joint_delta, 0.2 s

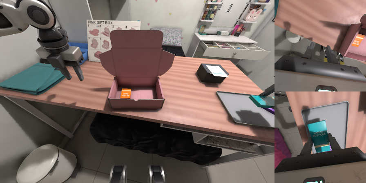R joints 74 92 -67 91 95 -97 -85, 347 -529 99, 1 8 -100, 100 -9 0, 51. L joints 115 55 -102 108 99 -94 51, 431 260 152, 9 8 -99, 0 -100 -9, 40. Torso joints 359. Base. Head 0 46. Camera 121 0 384, 70 0 -72, 0 -100 0

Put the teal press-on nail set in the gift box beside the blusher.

R516479531563506466653498 B500500500
